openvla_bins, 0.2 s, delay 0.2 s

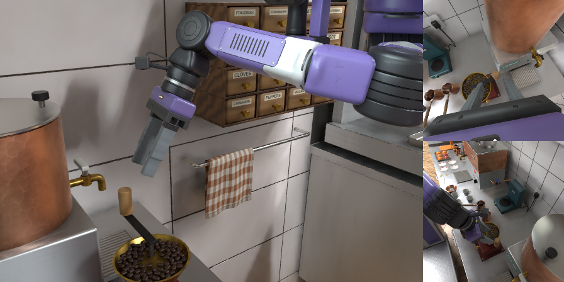R -128 43 721, -42 90 11, -45 -31 84, 52. Camera 630, 1 -93 -36

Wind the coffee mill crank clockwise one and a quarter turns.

127 130 129 128 128 128 121
